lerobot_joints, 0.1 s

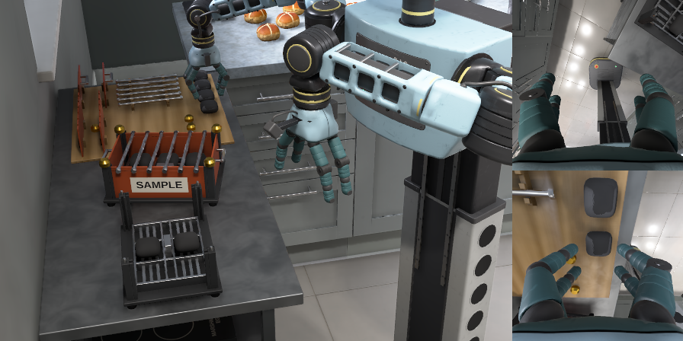R joints 86 128 -104 83 -85 74 -23, 110 -698 77, 0 0 -100, -92 38 0, 52, tips 19 -34 131, 19 34 131, -19 34 131, -19 -34 131. L joints 111 40 -88 111 -69 98 -17, 397 108 296, 0 0 -100, 0 -100 0, 112, tips 19 66 131, 19 -66 131, -19 -66 131, -19 66 131. Torso joints 790. Base. Camera 1084 951 960, -48 -71 -51, -81 58 -4
{"right_j1.pos": 85.7, "right_j2.pos": 127.8, "right_j3.pos": -103.5, "right_j4.pos": 83.5, "right_j5.pos": -85.2, "right_j6.pos": 73.5, "right_j7.pos": -22.7, "right_grip.pos": 47, "right_thumb_x.pos": 19.0, "right_thumb_y.pos": -34.1, "right_thumb_z.pos": 131.3, "right_index_x.pos": 18.6, "right_index_y.pos": 34.4, "right_index_z.pos": 131.0, "right_middle_x.pos": -18.6, "right_middle_y.pos": 34.0, "right_middle_z.pos": 130.9, "right_ring_x.pos": -18.6, "right_ring_y.pos": -33.7, "right_ring_z.pos": 130.7, "left_j1.pos": 111.1, "left_j2.pos": 39.6, "left_j3.pos": -87.9, "left_j4.pos": 110.8, "left_j5.pos": -69.0, "left_j6.pos": 98.4, "left_j7.pos": -16.9, "left_grip.pos": 100, "left_thumb_x.pos": 18.6, "left_thumb_y.pos": 66.1, "left_thumb_z.pos": 131.0, "left_index_x.pos": 18.6, "left_index_y.pos": -66.1, "left_index_z.pos": 131.0, "left_middle_x.pos": -18.6, "left_middle_y.pos": -66.1, "left_middle_z.pos": 131.0, "left_ring_x.pos": -18.6, "left_ring_y.pos": 66.1, "left_ring_z.pos": 131.0, "t1.pos": 790.2, "forward.pos": 0.0, "left.pos": 0.0, "turn_left.pos": 0.0}

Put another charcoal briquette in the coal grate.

{"right_j1.pos": 86.0, "right_j2.pos": 127.2, "right_j3.pos": -105.1, "right_j4.pos": 81.9, "right_j5.pos": -85.3, "right_j6.pos": 72.0, "right_j7.pos": -23.1, "right_grip.pos": 47, "right_thumb_x.pos": 18.9, "right_thumb_y.pos": -34.0, "right_thumb_z.pos": 131.3, "right_index_x.pos": 18.6, "right_index_y.pos": 34.1, "right_index_z.pos": 130.4, "right_middle_x.pos": -18.6, "right_middle_y.pos": 34.3, "right_middle_z.pos": 130.9, "right_ring_x.pos": -18.6, "right_ring_y.pos": -34.0, "right_ring_z.pos": 130.7, "left_j1.pos": 111.1, "left_j2.pos": 39.6, "left_j3.pos": -87.9, "left_j4.pos": 110.8, "left_j5.pos": -69.0, "left_j6.pos": 98.4, "left_j7.pos": -16.9, "left_grip.pos": 100, "left_thumb_x.pos": 18.6, "left_thumb_y.pos": 66.1, "left_thumb_z.pos": 131.0, "left_index_x.pos": 18.6, "left_index_y.pos": -66.1, "left_index_z.pos": 131.0, "left_middle_x.pos": -18.6, "left_middle_y.pos": -66.1, "left_middle_z.pos": 131.0, "left_ring_x.pos": -18.6, "left_ring_y.pos": 66.1, "left_ring_z.pos": 131.0, "t1.pos": 790.2, "forward.pos": 0.0, "left.pos": 0.0, "turn_left.pos": 0.0}
